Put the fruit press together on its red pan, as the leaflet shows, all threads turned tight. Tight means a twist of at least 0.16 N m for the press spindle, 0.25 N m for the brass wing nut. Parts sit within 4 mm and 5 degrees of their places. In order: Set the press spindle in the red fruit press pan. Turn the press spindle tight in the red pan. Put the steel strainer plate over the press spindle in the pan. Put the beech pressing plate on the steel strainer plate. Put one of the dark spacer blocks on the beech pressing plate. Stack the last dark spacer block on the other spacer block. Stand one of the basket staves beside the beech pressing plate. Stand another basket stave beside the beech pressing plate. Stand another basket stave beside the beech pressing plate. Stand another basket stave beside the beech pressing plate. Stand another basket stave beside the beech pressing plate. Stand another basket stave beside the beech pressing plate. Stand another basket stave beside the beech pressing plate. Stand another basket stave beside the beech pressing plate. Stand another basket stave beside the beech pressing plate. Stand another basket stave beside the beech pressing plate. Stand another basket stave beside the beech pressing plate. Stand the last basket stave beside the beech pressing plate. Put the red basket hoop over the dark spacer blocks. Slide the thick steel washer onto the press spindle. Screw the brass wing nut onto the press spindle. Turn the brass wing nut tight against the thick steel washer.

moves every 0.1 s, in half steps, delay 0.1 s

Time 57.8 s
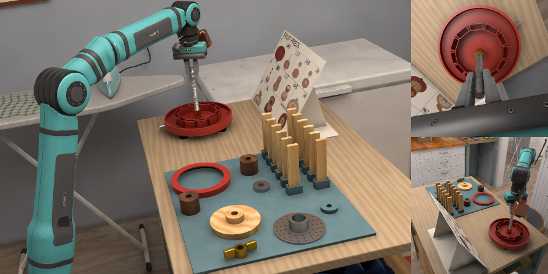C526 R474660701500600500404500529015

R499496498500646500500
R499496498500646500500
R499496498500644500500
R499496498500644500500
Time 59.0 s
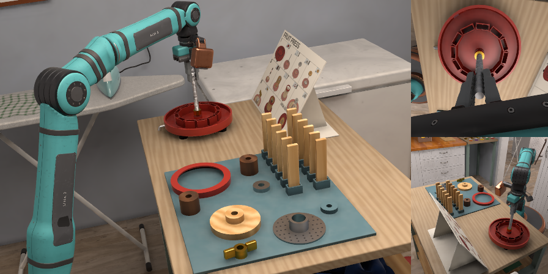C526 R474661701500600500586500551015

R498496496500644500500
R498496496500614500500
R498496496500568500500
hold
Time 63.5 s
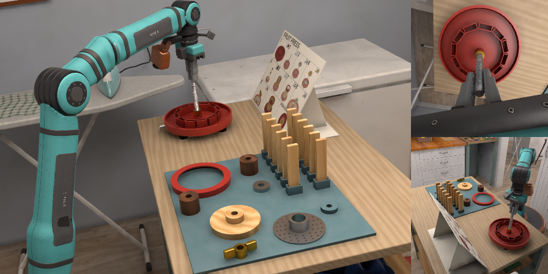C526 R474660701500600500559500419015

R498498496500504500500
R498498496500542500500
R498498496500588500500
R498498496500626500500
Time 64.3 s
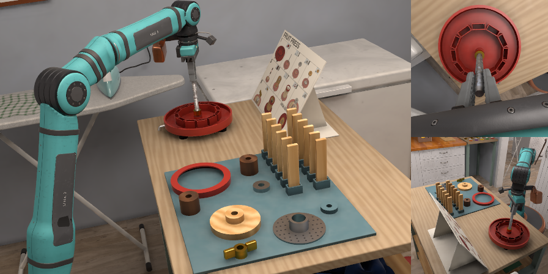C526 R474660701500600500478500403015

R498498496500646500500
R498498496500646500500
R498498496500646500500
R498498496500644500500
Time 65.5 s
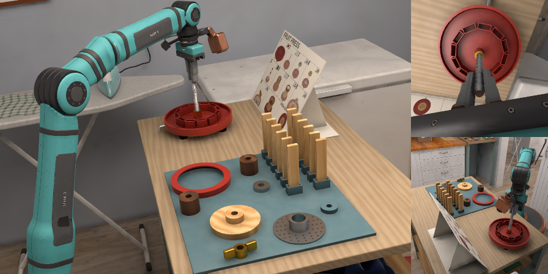C526 R474660701500600500451500587015

R498498496500646500500
R498498496500646500500
R498498496500646500500
R498498496500644500500
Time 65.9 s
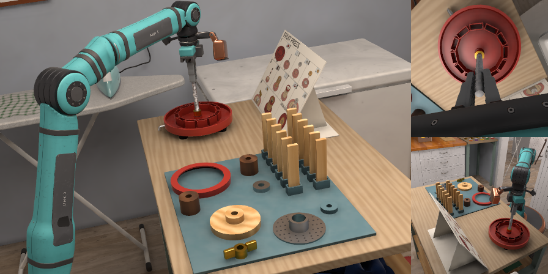C526 R474661701500600500529500596015

R498498496500644500500
R498498496500644500500
R498498496500646500500
R498498496500646500500
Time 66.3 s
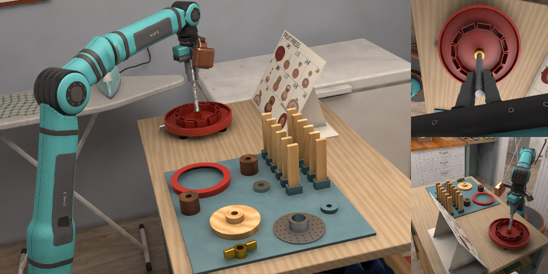C526 R474661701500600500584500555015

R498498496500648500500
R498498496500622500500
R498498496500578500500
hold
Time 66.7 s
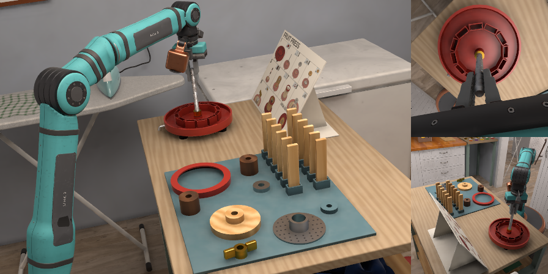C526 R474661701500600500596500473015

hold
hold
hold
R498498496500500500510
R498498496500500500509
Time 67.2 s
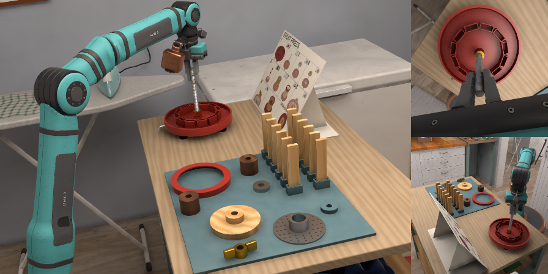C526 R474661701500600500593500464015

hold
R497496499
R497496499500490500500
R497496499500450500500
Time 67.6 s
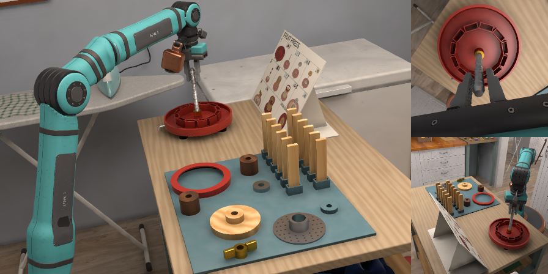C526 R474661701500600500593500464024

R499496498500406500500
R499496498500370500500
R499496498500356500500
R497496497500352500500
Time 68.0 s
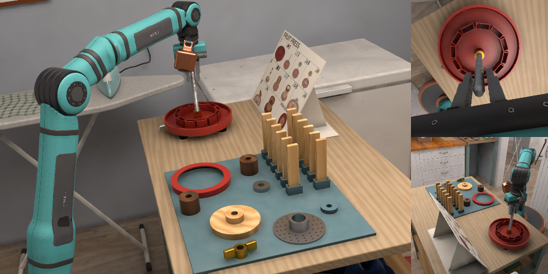C526 R474661701500600500599500513024

R497496497500350500500
R497496497502350499500
R499496498502350499500
R499496498502350499500
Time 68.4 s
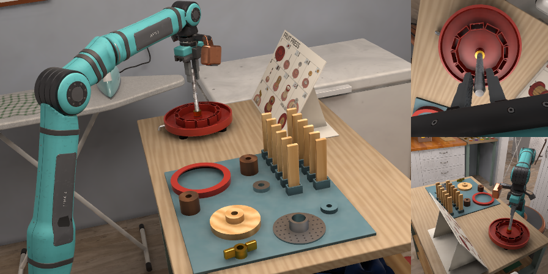C526 R474661701500600500565501576024

R499496498500350500500
R497496497500350500500
R497496497500352500500
R497496497502352499500
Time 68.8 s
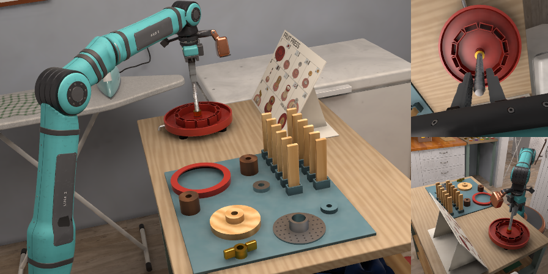C526 R474661701500600499478501597024

R498496496502352499500
R499496498502350499500
R499496498500350500500
R499496498500350500500
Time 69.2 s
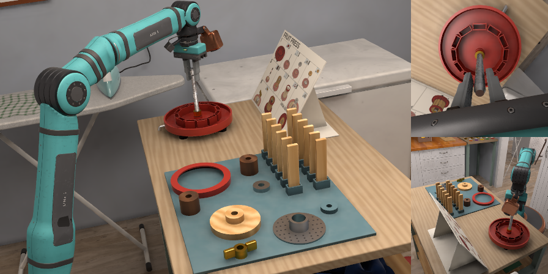C526 R474660701500600500413500549024

R498498496501350502500
R498496496501352502500
R498496496501352502500
R497496499500352500500
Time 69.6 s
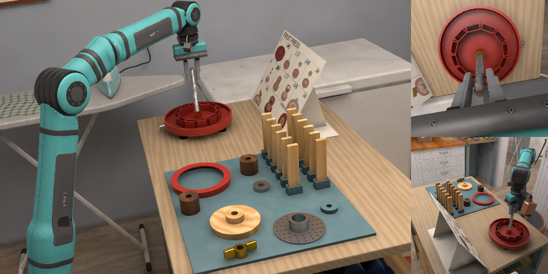C526 R474660701500600500405500469024

R497496499500350500500
R497496499500350500500
R498496496500350500500
R498496496500350500500
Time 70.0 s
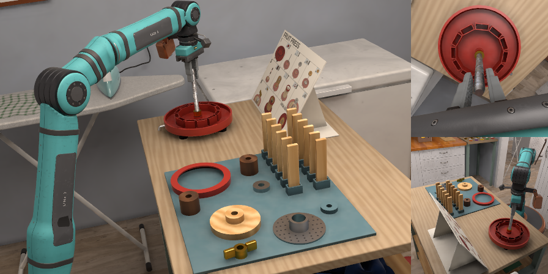C526 R474660701500600500459500409024

R498496496500350500500
R497496499500354500500
R497498499500384500500
R497498499500424500476
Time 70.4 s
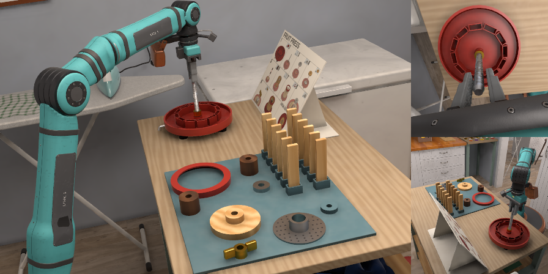C526 R474660701500600500539500408024

R499498498500462500500
R499496498
hold
R498496496500504500500
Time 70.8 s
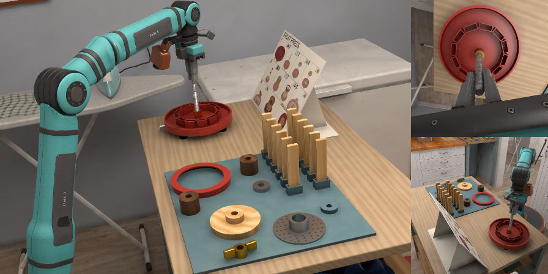C526 R474660701500600500560500420015

R498496496500538500500
R498496496500584500500
R499496498500624500500
R498496496500644500500
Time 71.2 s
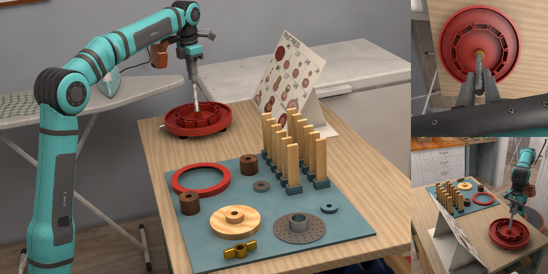C526 R474660701500600500539500408015

R498496496500648500500
R498496496500648500500
R498496496500646500500
R498496496500646500500
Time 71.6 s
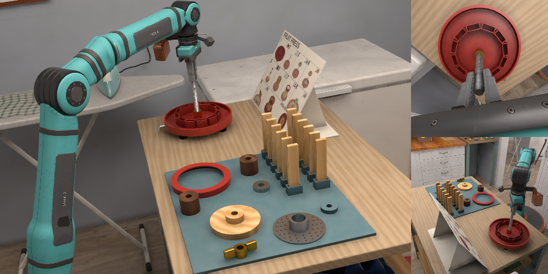C526 R474660701500600500461500408015

R498496496500646500500
R498496496500646500500
R498496496500646500500
R498496496500646500500
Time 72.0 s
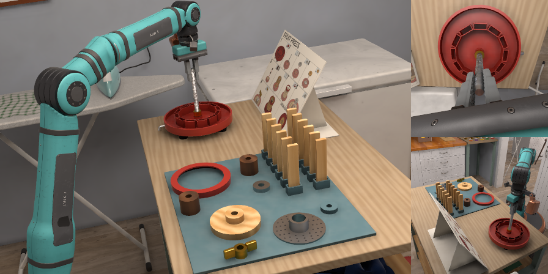C526 R474660701500600500407500465015

R498496496500646500500
R498496496500646500500
R498496496500646500500
R498496496500646500500
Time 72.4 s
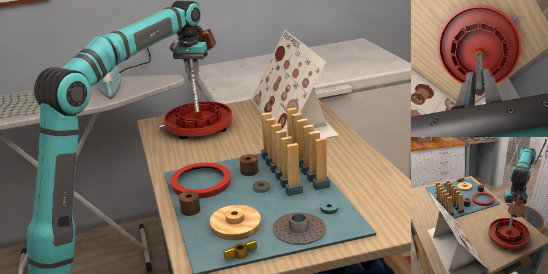C526 R474661701500600500410500543015

R498496496500644500500
R498496496500644500500
R498496496500644500500
R498496496500644500500
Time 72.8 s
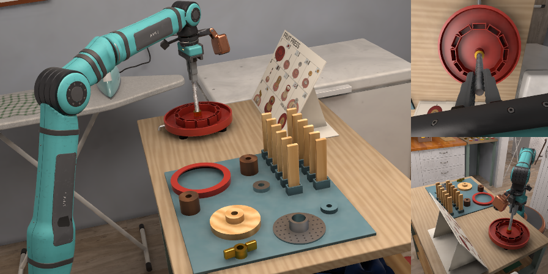C526 R474661701500600500468500595015

R498496496500644500500
R497496497500644500500
R497496497500644500500
R497496497500644500500
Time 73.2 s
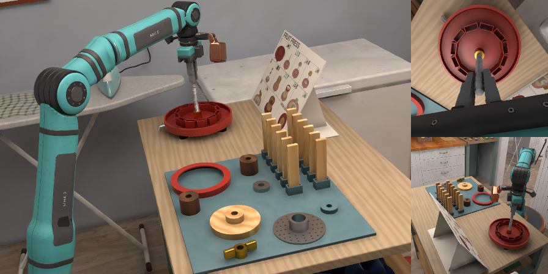C526 R474661701500600500546500589015

R498496496500644500500
R498496496500644500500
R498496496500646500500
R498496496500648500500
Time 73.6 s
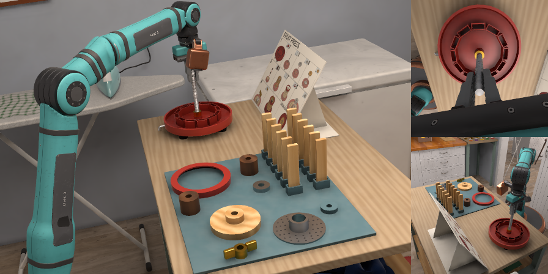C526 R474661701500600500596500529015

R499496498500624500500
R499496498500580500500
hold
R498496496500512500500
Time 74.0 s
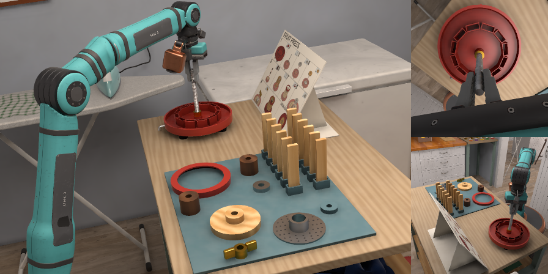C526 R474661701500600500594500467015

hold
hold
R499496498500500500510
R499496498500500500509
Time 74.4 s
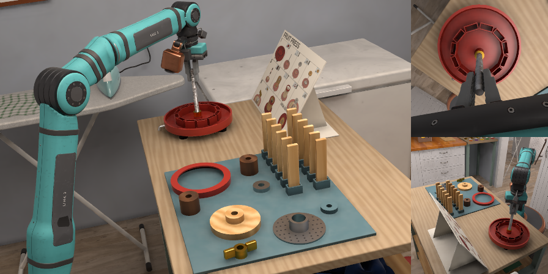C526 R474661701500600500593500464015

hold
hold
R497498497500492500500
R497496497500456500500
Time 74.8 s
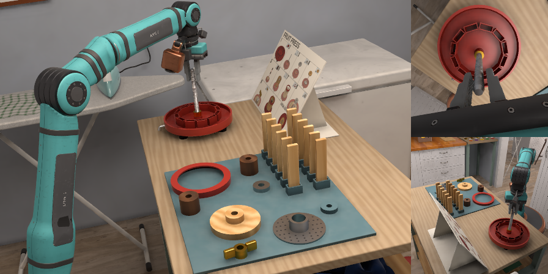C526 R474661701500600500593500464024

R497496497500412500500
R497496499500378500500
R499496498500362500500
R499496498500360500500
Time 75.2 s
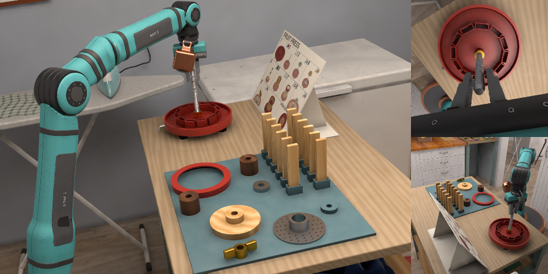C526 R474661701500600500600500509024

R498496496500358500500
R497498497500358500500
R497498497502358499500
R497496499502358499500
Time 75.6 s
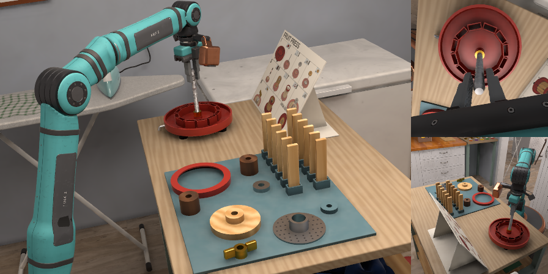C526 R474661701499600500564501577024

R499496498502358499500
R499496498502358499500
R498496496500358500500
R497496497500358500500
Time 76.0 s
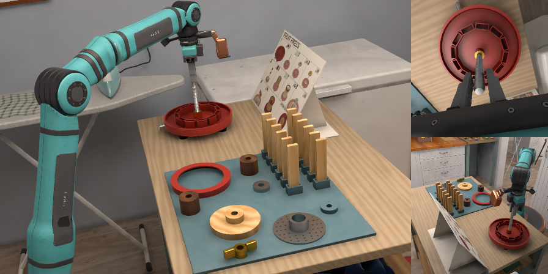C526 R474661701500600500490500599024

R497496497502364499500
R497496499502396499500
R498496496502434499476
R498496496500468500500
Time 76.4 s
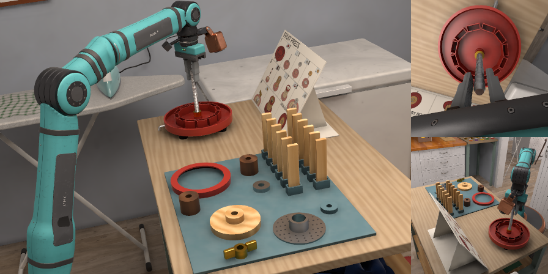C526 R474660701500600500428500570024

hold
hold
R498498496500508500500
R499498498500542500500
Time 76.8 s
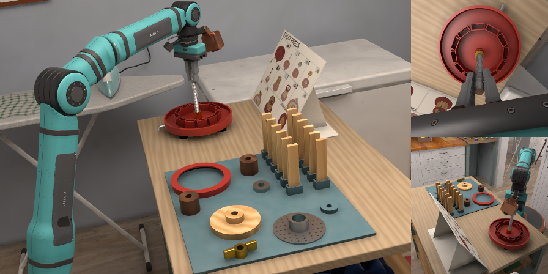C526 R474660701500600500422500563015

R499498498500584500500
R499498498500616500500
R498498496500632500500
R498498496500636500500
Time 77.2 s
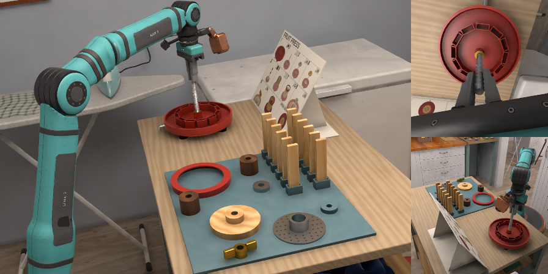C526 R474660701500600500456500590015

R498498496500636500500
R498498496500636500500
R498498496500634500500
R498498496500626500500
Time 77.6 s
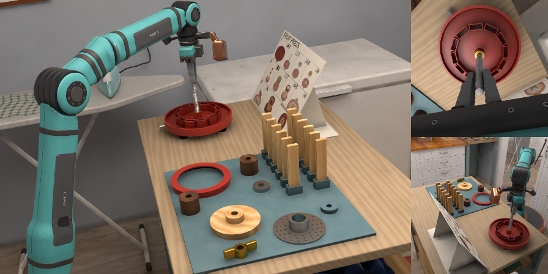C526 R474661701500600500521500598015

R498498496500612500500
R498498496500594500500
R498498496500576500500
R498498496500562500500
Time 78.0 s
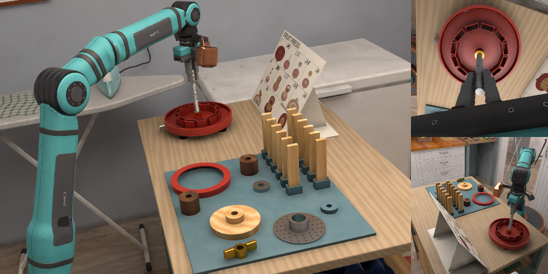C526 R474661701500600500579500561015

R498498496500548500500
R498498496500532500500
hold
hold
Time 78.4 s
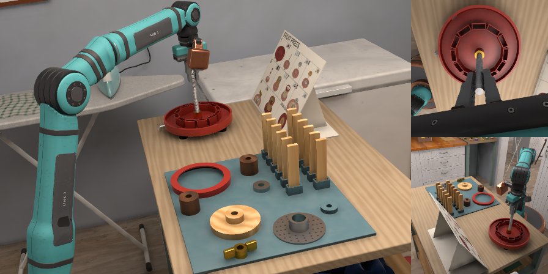C526 R474661701500600500592500539015

hold
hold
R498498496500500500515
hold
hold
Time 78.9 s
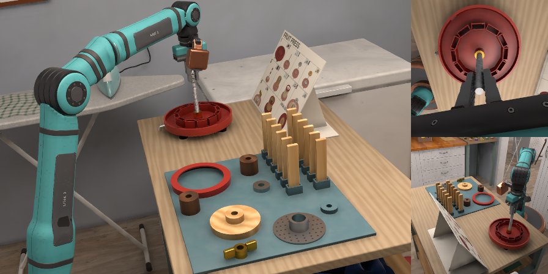C526 R474661701500600500593500538025

R497496499
R497486499
R497468499
R499442498
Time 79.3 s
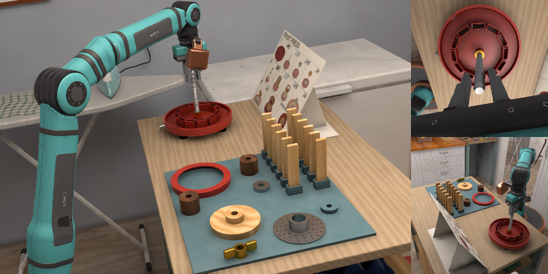C526 R474660701500600500593500538030

R498416496
R500408489
R503418472
R509448444503500501503
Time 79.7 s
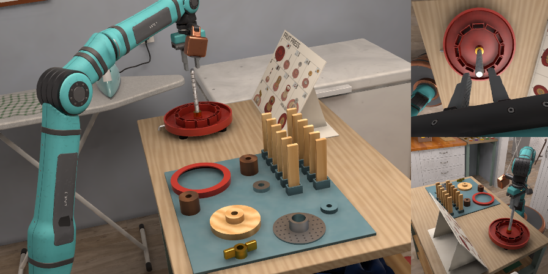C526 R474648701500600500593500538030

R517480408505502502500
R524508377508502503504
R530524355508500503500
R532534345508500503500
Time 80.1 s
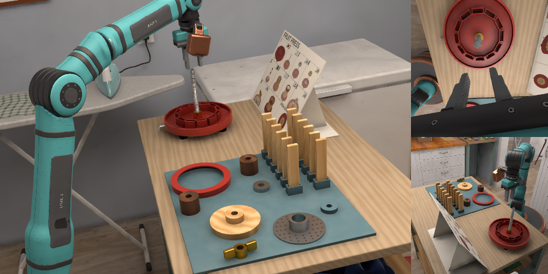C526 R477645687499600503593500537035

R535538342508500503500
R539538340508500503505
R541538341510500502500
R541538341508500503500
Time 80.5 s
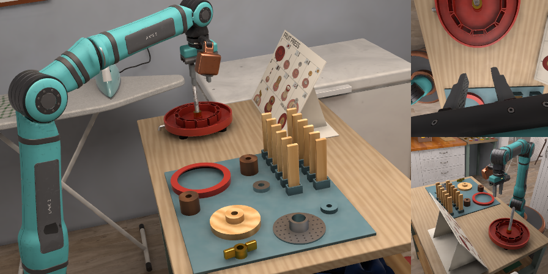C526 R483652662496600508593501538040

R543538340508500503500
R546538342507500501504
R548538343507500501500
R548538343507502501503
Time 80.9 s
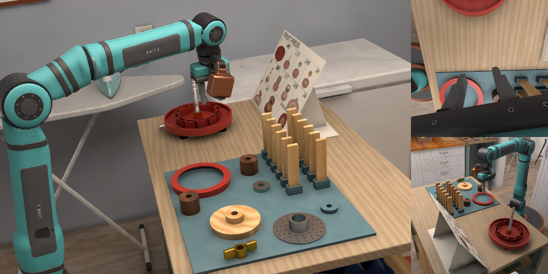C526 R490658637494599513593500538044

R551538344508502503500
R553538345508500503500
R555538344508500503500
R556540346508500503505
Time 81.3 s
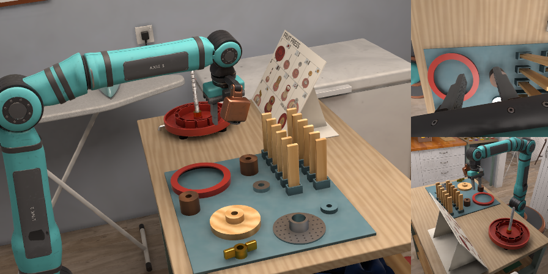C526 R499665612493598518593500537047

R556540346508500503500
R560538349508500503500
R561538348507500501500
R564540349507500501504
